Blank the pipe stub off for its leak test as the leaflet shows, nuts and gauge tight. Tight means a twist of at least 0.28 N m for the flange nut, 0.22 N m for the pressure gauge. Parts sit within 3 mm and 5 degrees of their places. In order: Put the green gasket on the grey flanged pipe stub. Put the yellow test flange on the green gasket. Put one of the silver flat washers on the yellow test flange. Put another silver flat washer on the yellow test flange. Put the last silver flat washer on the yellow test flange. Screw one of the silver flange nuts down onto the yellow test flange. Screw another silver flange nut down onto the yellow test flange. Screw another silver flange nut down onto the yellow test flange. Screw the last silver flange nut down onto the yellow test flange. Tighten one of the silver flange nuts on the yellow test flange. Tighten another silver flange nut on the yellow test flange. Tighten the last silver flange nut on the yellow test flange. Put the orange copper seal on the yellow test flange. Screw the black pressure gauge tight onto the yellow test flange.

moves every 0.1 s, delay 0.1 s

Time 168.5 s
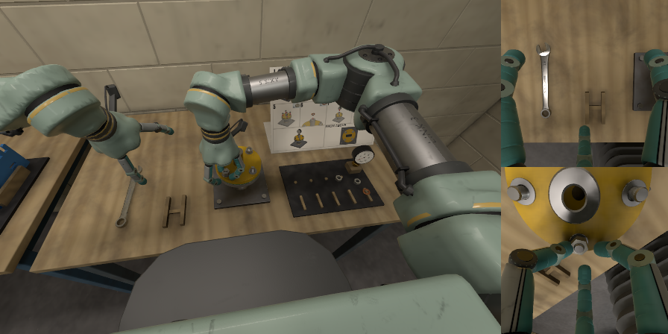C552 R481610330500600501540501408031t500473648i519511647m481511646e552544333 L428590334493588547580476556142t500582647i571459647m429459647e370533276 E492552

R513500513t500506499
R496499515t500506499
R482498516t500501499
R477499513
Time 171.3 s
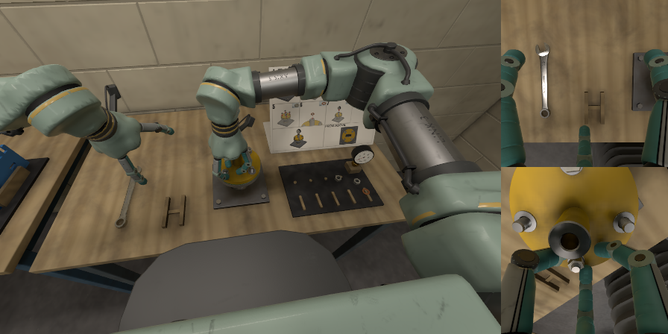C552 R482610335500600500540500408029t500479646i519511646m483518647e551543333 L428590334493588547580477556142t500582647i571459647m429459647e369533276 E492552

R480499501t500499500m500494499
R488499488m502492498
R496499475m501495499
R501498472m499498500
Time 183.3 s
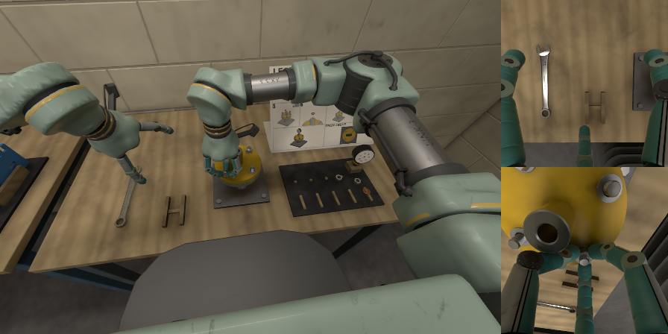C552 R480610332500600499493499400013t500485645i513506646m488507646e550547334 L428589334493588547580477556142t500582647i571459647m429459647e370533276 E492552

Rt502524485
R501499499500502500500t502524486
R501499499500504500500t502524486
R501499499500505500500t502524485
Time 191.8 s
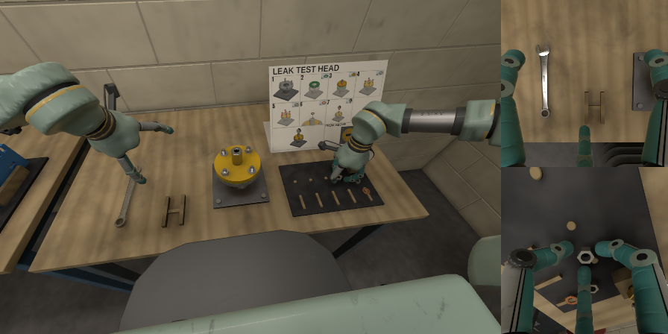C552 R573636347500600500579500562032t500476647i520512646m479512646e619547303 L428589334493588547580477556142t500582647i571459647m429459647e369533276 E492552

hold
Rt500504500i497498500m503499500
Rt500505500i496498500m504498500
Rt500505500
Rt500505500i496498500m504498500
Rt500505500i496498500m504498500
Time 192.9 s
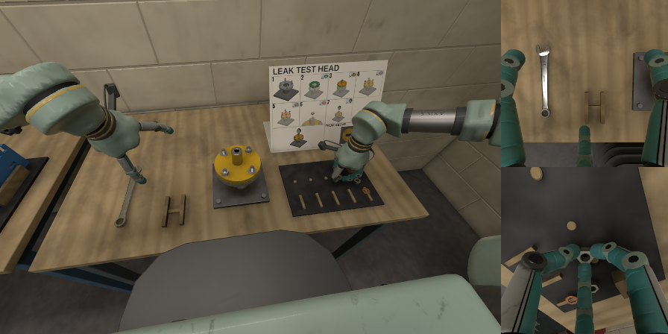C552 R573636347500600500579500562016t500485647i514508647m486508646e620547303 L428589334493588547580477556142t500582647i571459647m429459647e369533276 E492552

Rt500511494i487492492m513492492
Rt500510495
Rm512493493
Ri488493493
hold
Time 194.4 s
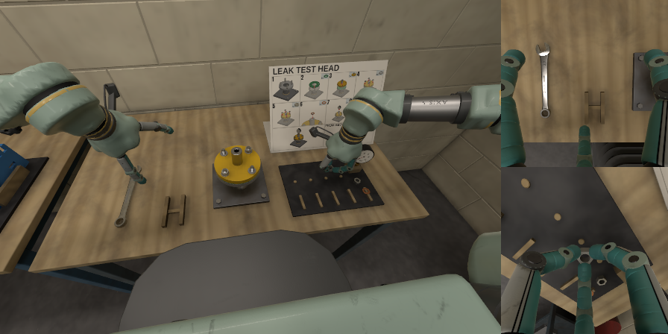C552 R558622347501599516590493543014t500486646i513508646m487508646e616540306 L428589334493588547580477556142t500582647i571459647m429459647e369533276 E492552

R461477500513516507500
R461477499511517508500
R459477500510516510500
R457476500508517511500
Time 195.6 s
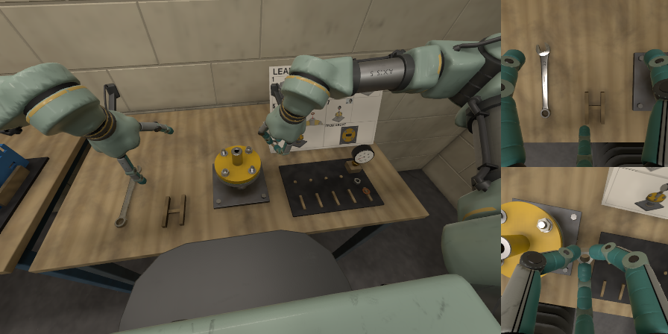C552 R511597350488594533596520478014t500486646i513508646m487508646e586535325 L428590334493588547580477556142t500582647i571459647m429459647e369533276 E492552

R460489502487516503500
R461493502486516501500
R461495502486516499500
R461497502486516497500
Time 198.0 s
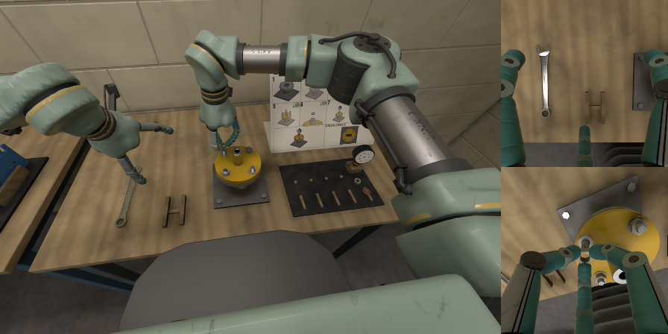C552 R477603352500600500573500431014t500486646i513508646m487508646e545540333 L428590334493588547580477556142t500582647i571459647m429459647e370533276 E492552

R502506499
R501506499
R501505499
R501505499
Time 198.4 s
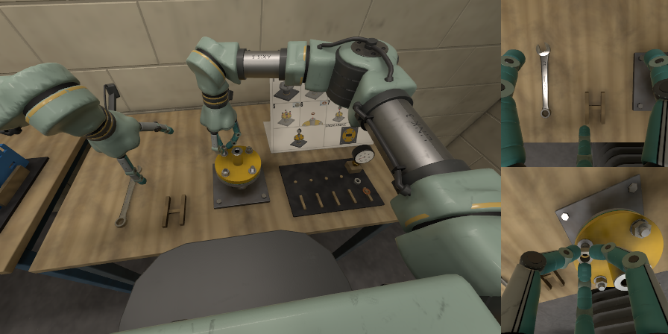C552 R477606352500600500573500431014t500486646i513508646m487508646e545542333 L428590334493588547580477556142t500582647i571459647m429459647e370533276 E492552

R501505499
R501506499
R501506499
R501504499
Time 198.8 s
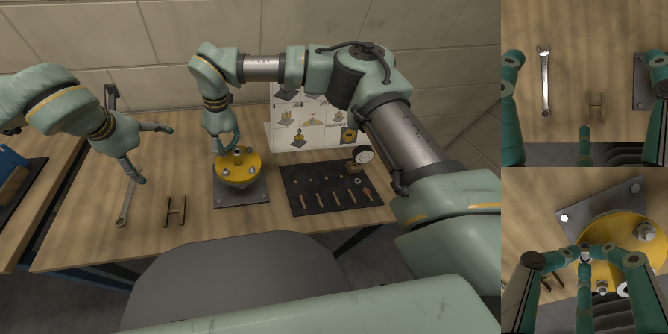C552 R477608352500600500573500431014t500486646i513508646m487508646e545544333 L428590334493588547580477556142t500582647i571459647m429459647e370533276 E492552

hold
R501501499
hold
R501499499
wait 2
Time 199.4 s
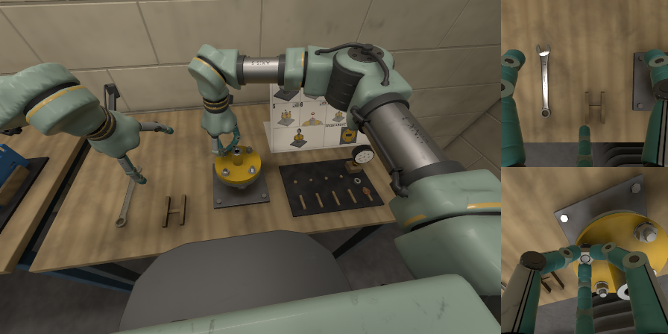C552 R477608352500600500573500431014t500486646i513508646m487508645e545544333 L428590334493588547580477556142t500582647i571459647m429459647e370533276 E492552

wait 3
R501499499500501500500
R501499499500508500500
R501499499500515500500
R501500499500519500500
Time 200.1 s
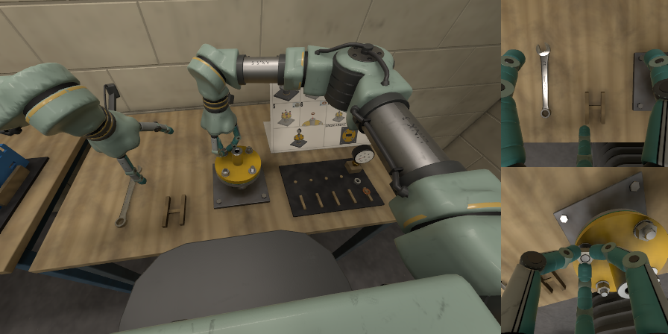C552 R477608352500600500567500425014t500486646i514508646m487508645e545544333 L428590334493588547580477556142t500582647i571459647m429459647e370533276 E492552

R502500499500519500500
R502499499500514500500
hold
hold
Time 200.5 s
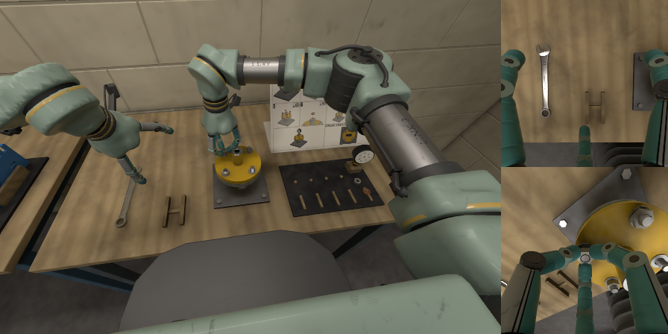C552 R477608352500600500552500414014t500486646i513507646m487508645e545545333 L428590334493588547580477556142t500582647i571459647m429459647e370533276 E492552

hold
R501499499500499500500t500507497i490495496m509494496
R501500499500497500500t500502499i497498499m503498499
R502500498500492500500t500499500i501500500m499500500
R501501498500487501500t500498500i502501500m498501500
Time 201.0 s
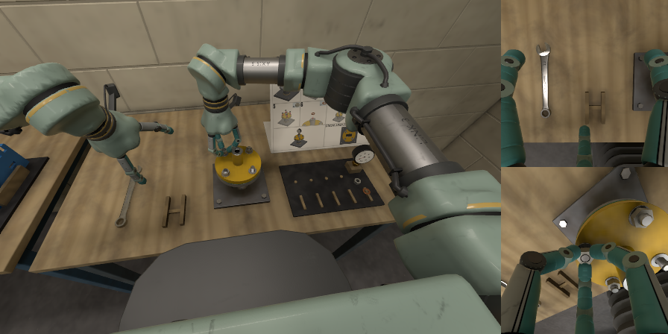C552 R477608352500600500554500416015t500485646i514508646m486509646e545545333 L428590334493588547580477556142t500582647i571459647m429459647e370533276 E492552

R498501501500483500500t500497500i503502500m497502500
R494500504500482500500t500497500i503502500m497502500
R489499508500480500500m499501500
R488498507500480501500
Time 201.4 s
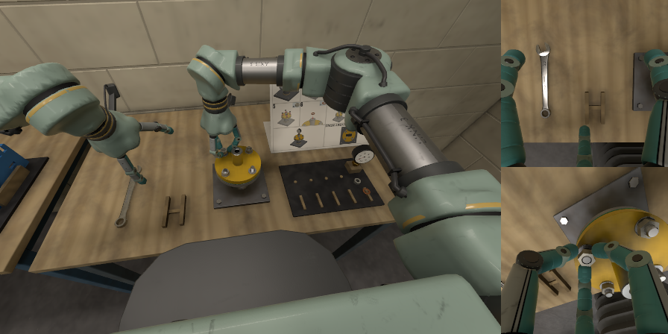C552 R475609353500600500570500428023t500482646i518511647m483510646e542544333 L428590334493588547580477556142t500582647i571459647m429459647e370533275 E492552

R494498497500486500500i500499499
R503498484t500498500i499499500
R511499476i500501500m499500500
R514499475500500501500i497502500
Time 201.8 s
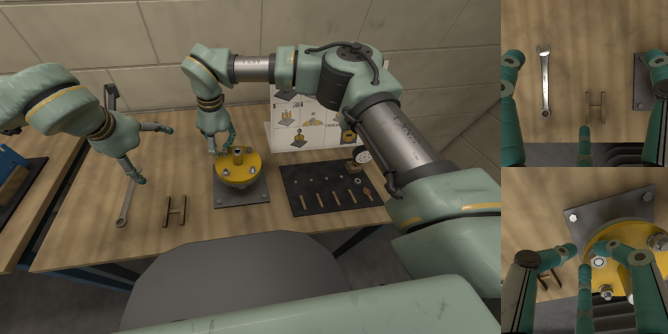C552 R474609351500600500580500440026t500480646i523507647m483510646e543543333 L428590334493588547580477556142t500582647i571459647m429459647e370533275 E492552

R516499486i494502499
R517499503i492501498
R518499517i497501499
R517500523i499501500
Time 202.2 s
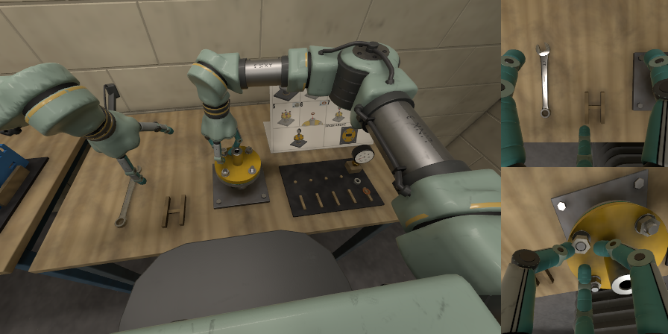C552 R478608348499600500581501441027t500476647i518510646m482510646e548543334 L428589334493588547580476556142t500582647i571459647m429459647e370533276 E492552

R506500520i501500500
R490500512t500505498
R477499504t500501499m499501500
R473499499m499497500
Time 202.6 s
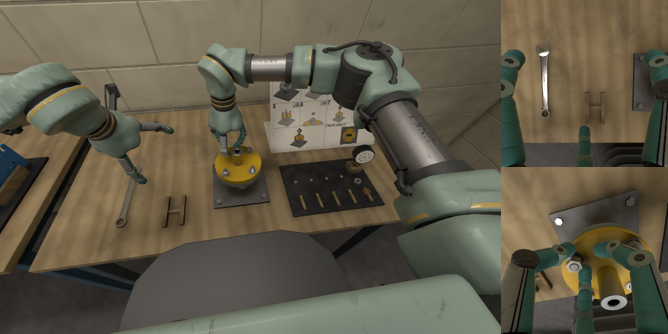C552 R478609354500600499580500440027t500479646i518510646m483516646e544543333 L428590334493588547580477556142t500582647i571459647m429459647e369533275 E492552

R482499491
R495499483t500499501m501489499
R508499476m501496499
R514499475i498502501m501500500
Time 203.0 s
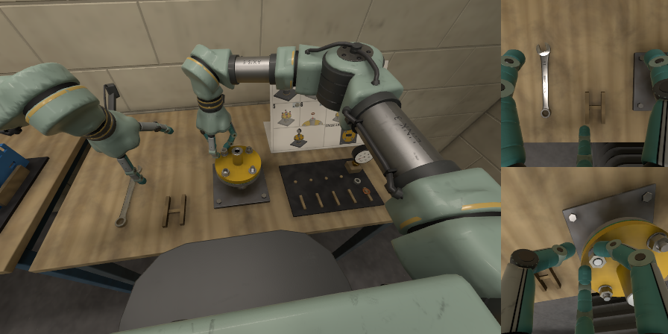C552 R474609352500600500580500440029t500478646i523507646m481510646e543543333 L428590334493588547580476556142t500582647i571459647m429459647e370533275 E492552

R518499486i494506500
R518499501i490504499m500501500
R518498517i496501499
R516499523i499500500
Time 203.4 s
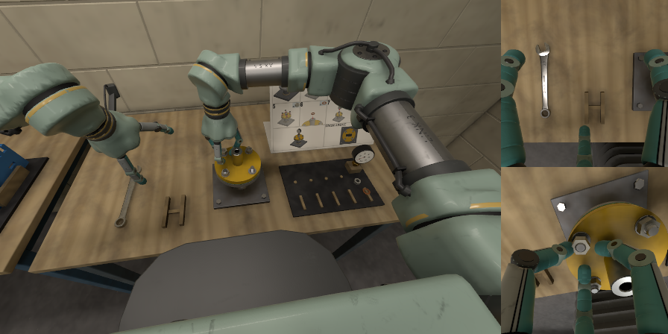C552 R478609348499600500581501441030t500474648i518512647m481511646e548543333 L428589334493588547580477556142t500582647i571459647m429459647e370533276 E492552

R505500519t500506498i501499500
R490500511t500506498
R477499504t500502499
R474498500t500499500
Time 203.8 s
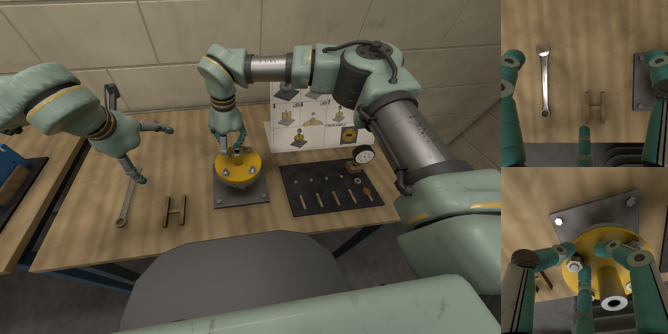C552 R478609354500600499580500440028t500479646i519511647m483516646e544543333 L428590334493588547580477556142t500582647i571459647m429459647e369533275 E492552

R482498491m499494500e484505499
R495499483m503492499
R508500476m501496499
R514499475m500498500
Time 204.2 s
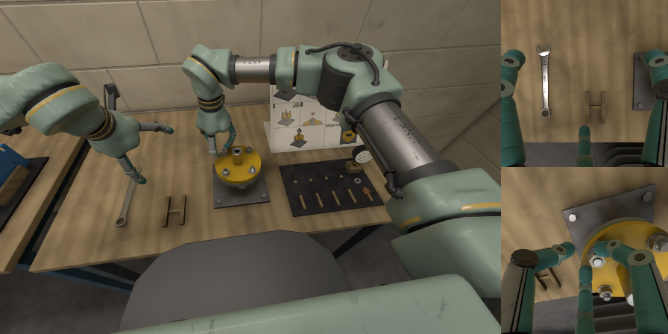C552 R474609352500600500580500440029t500478646i523507647m482512647e543544333 L428590334493588547580476556142t500582647i571459647m429459647e370533276 E492552

R517499486i495503499
R518498502i492502498
R518499517i497501499
R516500523
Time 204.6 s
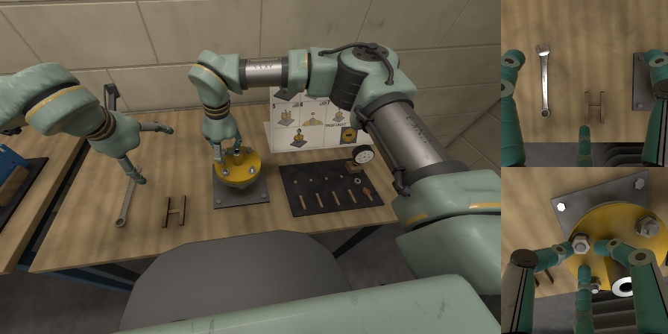C552 R478609348499600500581501441030t500474648i519510646m481511647e548543334 L428589334493588547580476556142t500582647i571459647m429459647e370533276 E492552

R505500519t500506499
R490499512t500506499i500500501
R477498504t500502500
R473498499
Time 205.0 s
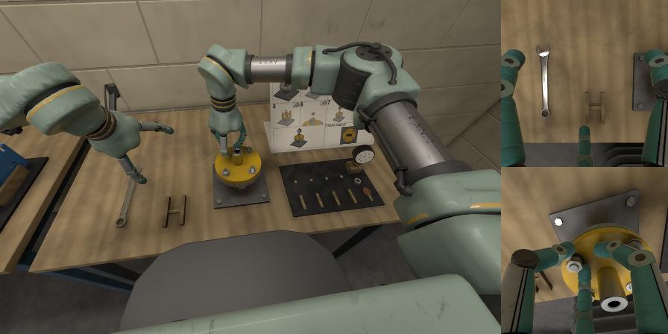C552 R479609354500600499580500440028t500479647i519511647m482516647e544543333 L428590334493588547580477556142t500582647i571459647m429459647e369533275 E492552

R482499491t500499500m500494499
R495499483m502492498
R508500476m501496499
R514499475i498502499m499498500
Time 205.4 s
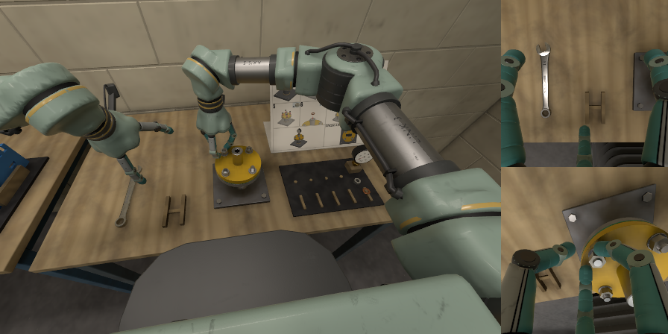C552 R474609352500600500580500440029t500478647i523507647m482512646e543543333 L428590334493588547580476556142t500582647i571459647m429459647e370533275 E492552

R518499486i495503499
R518498502i492502498
R518498517i497501499
R516500523i499501500
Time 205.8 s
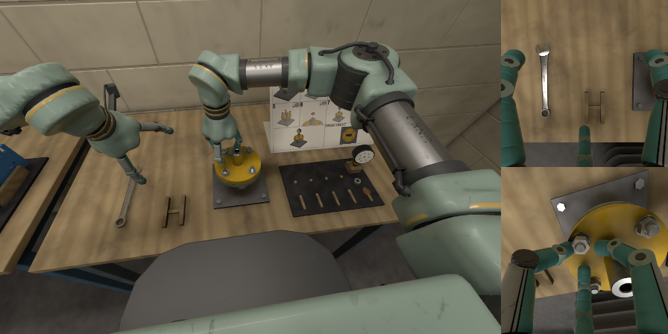C552 R478609348499600500581501441030t500474648i519510646m481510646e548543334 L428589334493588547580476556142t500582647i571459647m429459647e370533276 E492552

R505500519
R490500511t500505498
R477499504t500501499
R473498499
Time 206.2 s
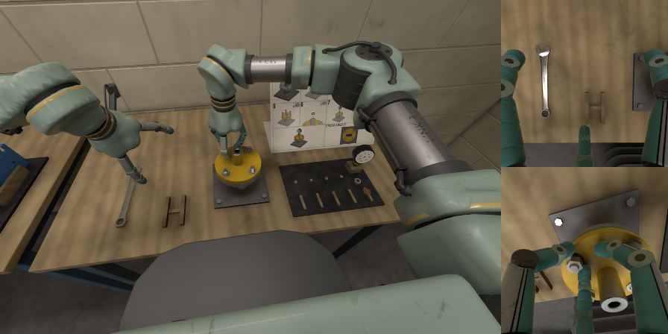C552 R478609354500600499580500440029t500479646i519511647m482516647e544543333 L428590334493588547580477556142t500582647i571459647m429459647e369533275 E492552

R482498491m500494499
R495499483m503492498
R508499476m501496499
R513499474m500498500
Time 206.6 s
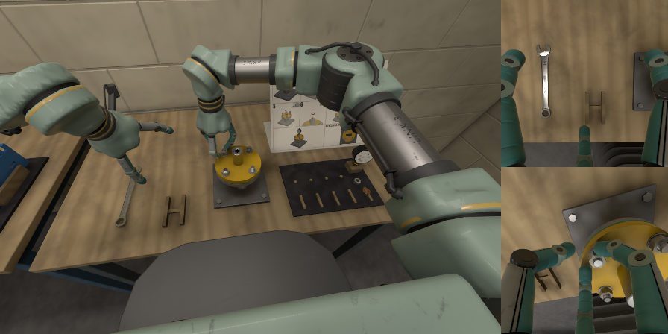C552 R474609352500600500580500440029t500478646i523508647m482512646e543543333 L428590334493588547580476556142t500582647i571459647m429459647e370533275 E492552

R511499478i494505499e511504501
Ri492501498m500501500e503507501
Ri496500499
Ri499500500
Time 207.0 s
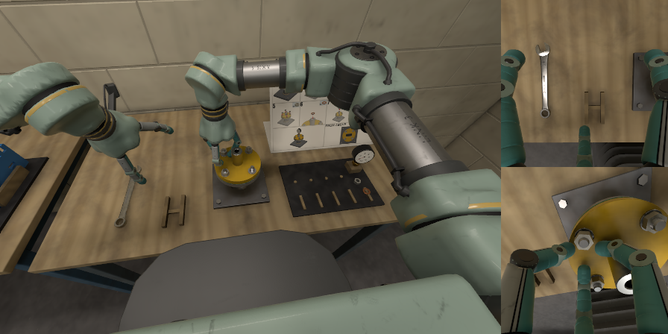C552 R476609345500600500580500440028t500478646i520511646m481510646e545544333 L428589334493588547580477556142t500582647i571459647m429459647e369533275 E492552

hold
hold
hold
R503498498
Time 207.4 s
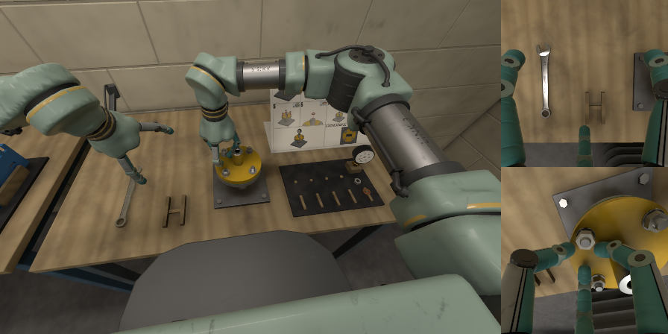C552 R476610346500600500580500440027t500478646i518511646m481511646e546544333 L428590334493588547580477556142t500582647i571459647m429459647e370533275 E492552

R504498499
hold
hold
R501499499
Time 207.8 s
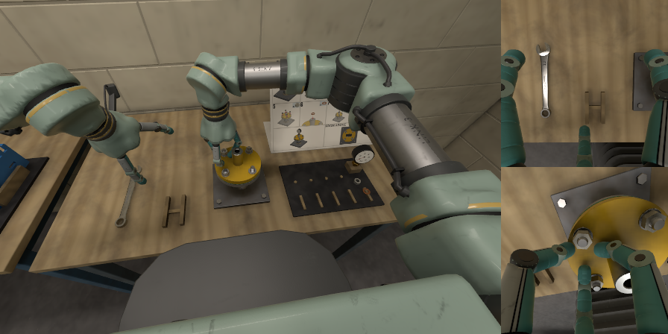C552 R477609346500600500580500440027t500478646i518511646m481511646e546544333 L428590334493588547580477556142t500582647i571459647m429459647e370533276 E492552

hold
hold
R507499506
R513499513
R518499520
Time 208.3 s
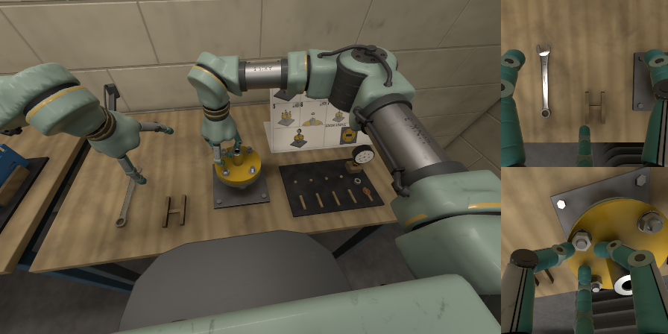C552 R478610347499600499580500441028t500477647i518511646m481511646e548544333 L428590334493588547580477556142t500582647i571459647m429459647e370533276 E492552

R517499523
R506499518t500506499
R489499511t500506499
R476498504t500502500
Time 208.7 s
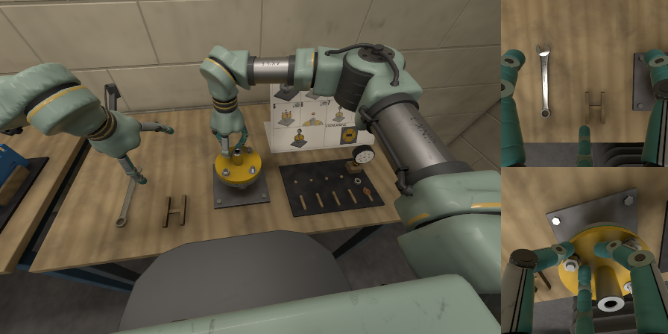C552 R480610354500600499580500440027t500479647i518511646m481512646e547544333 L428590334493588547580477556142t500582647i571459647m429459647e369533276 E492552

R473498499t500499500
R483498491m501495500
R496499483t500499500m502491499
R508499476
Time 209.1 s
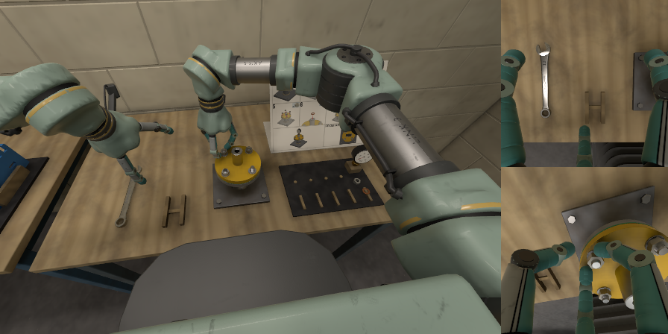C552 R474610352500600500580500440029t500478647i521509647m481512647e542544333 L428590334493588547580476556142t500582647i571459647m429459647e370533276 E492552

R514499475500500500500m500498500
R517499486i495502499
R518499503i493502499m500501500
R518499517i498500500
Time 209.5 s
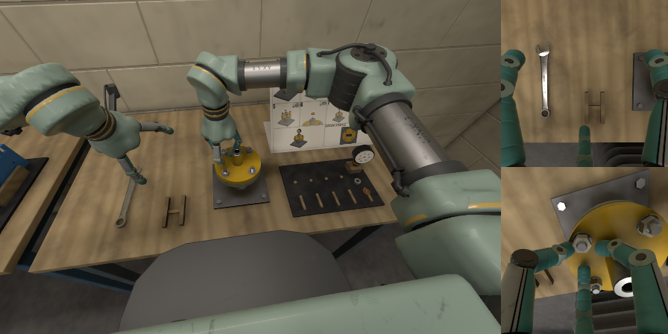C552 R478609347500600500581500441029t500476647i519511646m481510647e547544333 L428590334493588547580477556142t500582647i571459647m429459647e370533276 E492552

R516500523
R506500519t500506498
R490499512t500506498
R477498504t500502500
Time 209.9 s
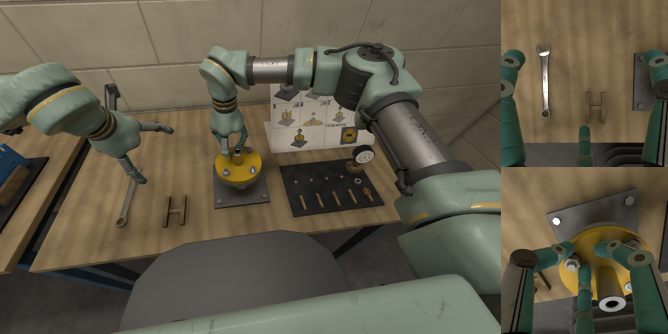C552 R480610354500600499580500440028t500478646i519511647m482513647e547544333 L428590334493588547580477556142t500582647i571459647m429459647e370533275 E492552

R473498499
R482498490t500499501
R495499483t500499500m501490499
R508500476
